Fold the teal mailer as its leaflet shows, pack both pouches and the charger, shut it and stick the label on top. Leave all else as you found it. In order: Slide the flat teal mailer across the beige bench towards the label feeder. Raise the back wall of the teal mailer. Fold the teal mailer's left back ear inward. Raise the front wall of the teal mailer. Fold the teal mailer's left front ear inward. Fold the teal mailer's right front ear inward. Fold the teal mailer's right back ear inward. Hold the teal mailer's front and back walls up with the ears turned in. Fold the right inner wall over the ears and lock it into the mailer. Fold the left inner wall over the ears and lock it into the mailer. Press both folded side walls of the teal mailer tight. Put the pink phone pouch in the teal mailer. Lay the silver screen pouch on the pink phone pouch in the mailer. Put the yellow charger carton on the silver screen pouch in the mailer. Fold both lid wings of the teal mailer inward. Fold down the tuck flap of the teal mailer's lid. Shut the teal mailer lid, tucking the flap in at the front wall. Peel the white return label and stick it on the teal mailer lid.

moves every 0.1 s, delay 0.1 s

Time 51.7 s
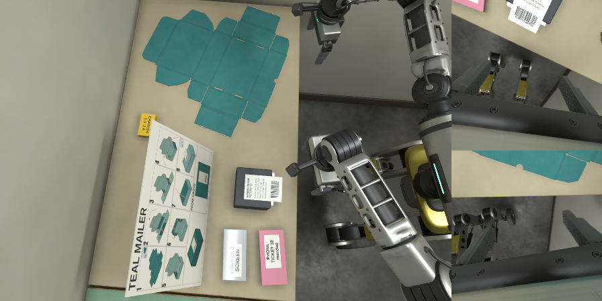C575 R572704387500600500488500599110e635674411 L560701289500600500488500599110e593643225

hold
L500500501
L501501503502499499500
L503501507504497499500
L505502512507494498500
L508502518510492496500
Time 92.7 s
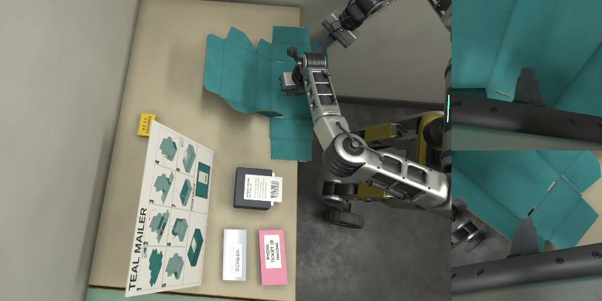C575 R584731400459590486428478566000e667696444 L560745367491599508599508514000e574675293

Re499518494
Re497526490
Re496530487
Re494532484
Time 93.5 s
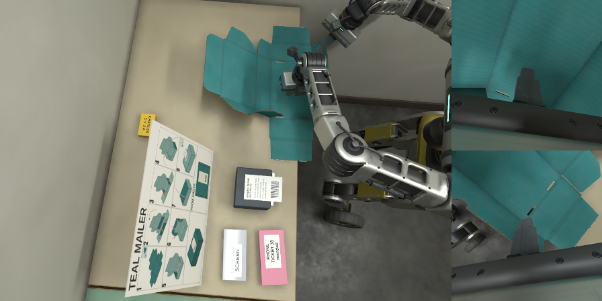C575 R584731400459590486428478566000e664717433 L560745367491599508599508514000e574675293

Re487528473
Re489521477
hold
hold
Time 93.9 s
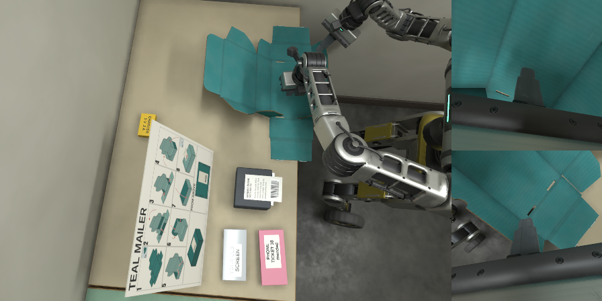C575 R584731400460590486428478566000e659729422 L560745367491599508599508514000e574675293

hold
R510501508495509503500e524499505 L495504507497506500500
R520503516489518506500e550497508 L490507513494513499500
R525504519487520507500e557499501 L492510514494513499500
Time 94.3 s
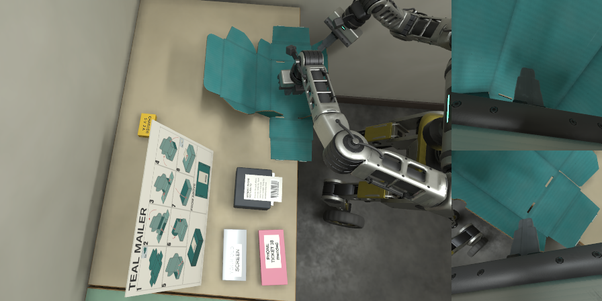C575 R589732404454587485439481577000e670729424 L557747370492600504600508504000e576677299

R523505517487519507500e550508484 L493513511496510500500
R520512515486517507500 L495517506497506500500
R516522514486514507500 L498517503
R510531510488508507500 L500511501
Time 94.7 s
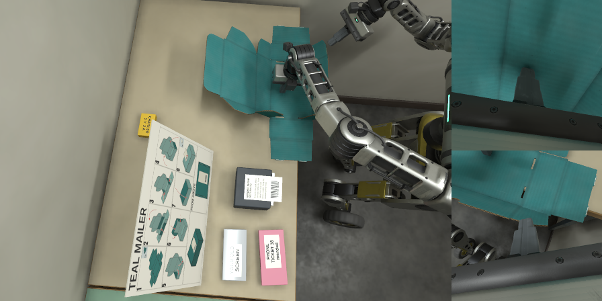C575 R597736410442579482460492591000e686732417 L556753373493600500600507494000e581681306

R502533505490503506500
R488521502495499503500
R476505501499496499500
R471497500501495497500
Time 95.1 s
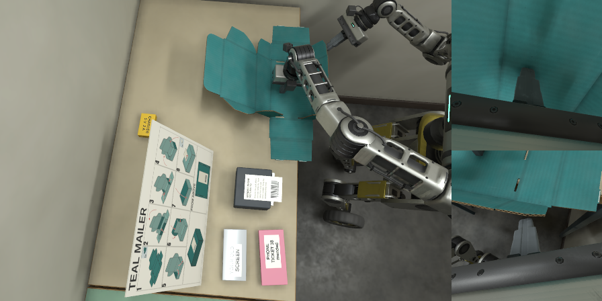C575 R595746412436572475463500593000e694737404 L556753373493600500600507494000e581682306

R471496498500495496500e464498520
R472495493498493494500e460496519
R476493488497491491500
R482493481496492490500
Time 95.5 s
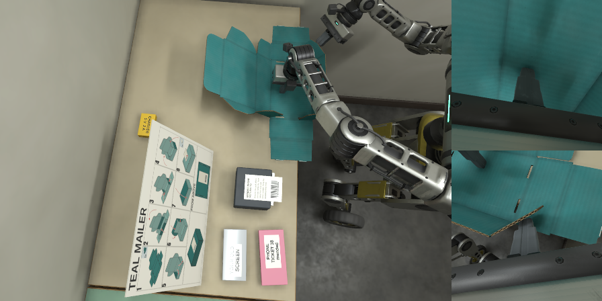C575 R582744409447578466453506588000e674735416 L555753373493600500600507494000e581682306

R487495476496495490500
R494498472496497489500
R500500471496499489500
R506503473497501491500e492500499
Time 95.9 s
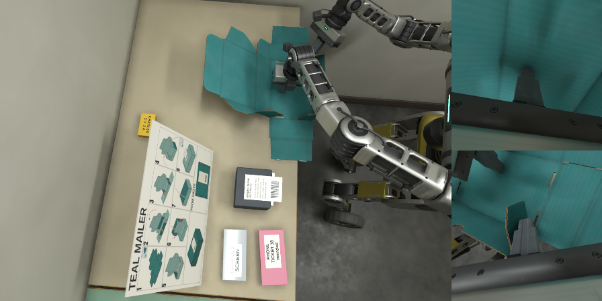C575 R579742399461583460450518585000e664733418 L555753373493600500600507494000e581682306

R509505476498501493500e501497503
R507504486e503497504
R502502496
R500501500500500499500
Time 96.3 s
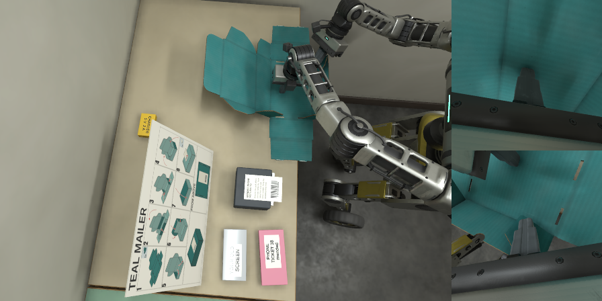C575 R582744391467585458453523585000e662732419 L555753373493600500600507494000e581682306

hold
hold
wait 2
R499502501
hold
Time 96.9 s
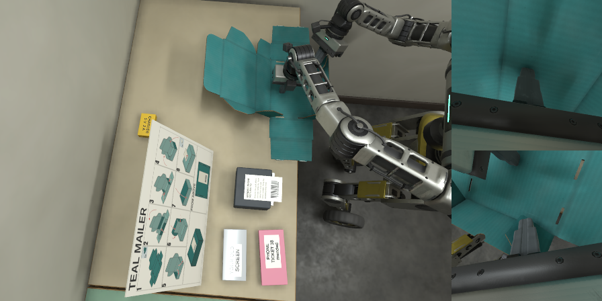C575 R582744391468585458453524585000e662732419 L555753373493600500600507494000e581682306

hold
hold
R488484510496505499500e488490509
R476469521494509497500e475480517
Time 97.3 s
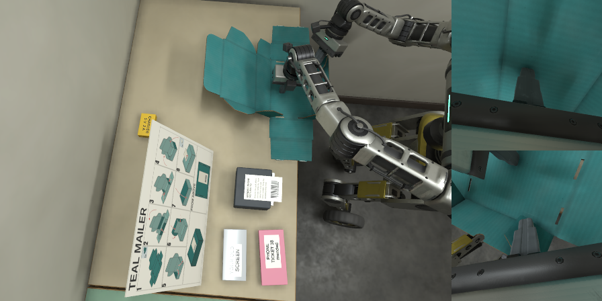C575 R580741392467584457456526586000e660731421 L555753373493600500600507494000e581682306

R466471525494510497500e466480512
R459482525495509497500
R454492524496508498500
R452498523497508498500
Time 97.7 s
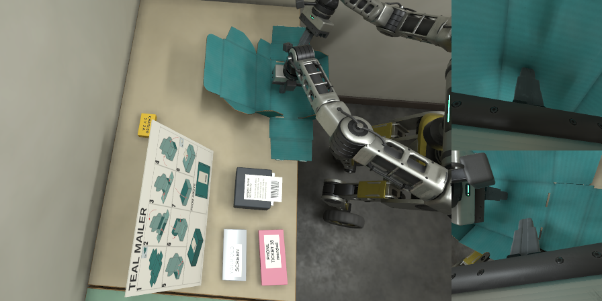C575 R565732402465583455468534588000e649725424 L555753373493600500600507494000e581682306

R451500523497507498500
R451501523497507499500
R451503523498507499500
R453505522498507498500
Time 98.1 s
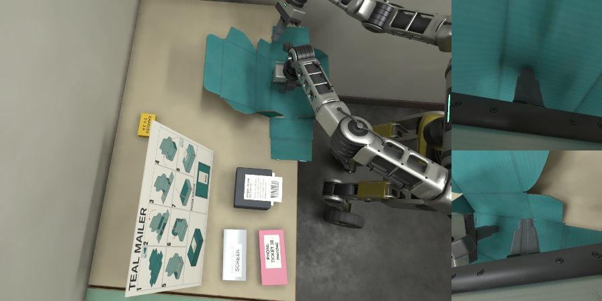C575 R544732412463581455478540589000e631716421 L555753373493600500600507494000e581682306

R462516517498506498500
R473528510498504498500
R486535502499501497500
R498534497501500496500
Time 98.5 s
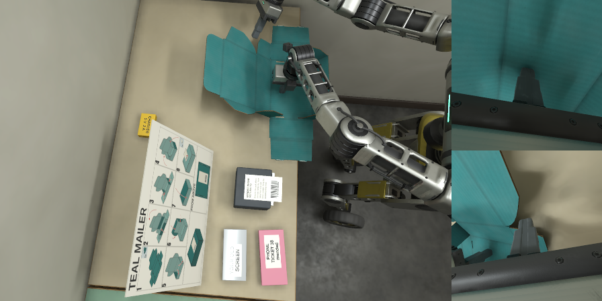C575 R530740418463581454486544589000e617705416 L555753373493600500600507494000e581682306

R510519495500500496500
R520502495
R528493496496500499500
R534495494493500500500 L500507500
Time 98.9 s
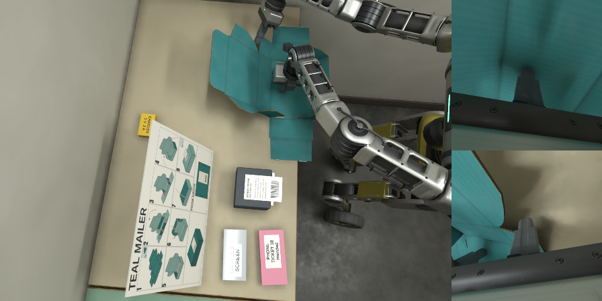C575 R535744416465581454488545588000e619708416 L556753373493600500600507493000e581682306

R533501488495499500500
R528502480498498502500
R518499475503496505500
R510503470507496507500
